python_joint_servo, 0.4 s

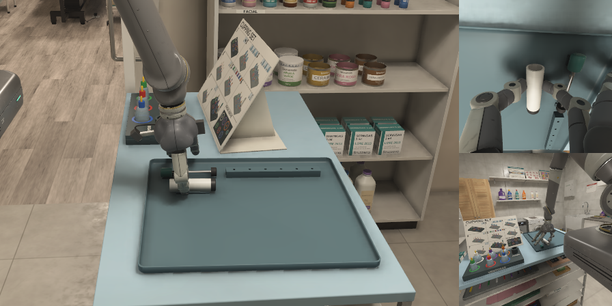R joints -6 36 -4 121 9 19 -105, 542 26 33, 13 3 -99, 0 100 3, 24, tips 0 -26 176, 30 122 160, 0 21 177, -30 121 160. Torso joints 834. Base. Camera 546 -1117 703, 8 88 -46, 100 -7 3
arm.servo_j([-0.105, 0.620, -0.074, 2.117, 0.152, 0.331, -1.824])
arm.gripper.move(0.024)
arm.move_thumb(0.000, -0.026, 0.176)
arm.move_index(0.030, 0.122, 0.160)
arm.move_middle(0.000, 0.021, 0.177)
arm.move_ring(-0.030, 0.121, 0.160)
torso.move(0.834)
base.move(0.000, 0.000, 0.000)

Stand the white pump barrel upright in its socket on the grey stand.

arm.servo_j([-0.119, 0.605, -0.086, 2.116, 0.137, 0.363, -1.820])
arm.gripper.move(0.008)
arm.move_thumb(0.000, -0.005, 0.168)
arm.move_index(0.030, 0.109, 0.170)
arm.move_middle(0.000, -0.009, 0.164)
arm.move_ring(-0.030, 0.109, 0.170)
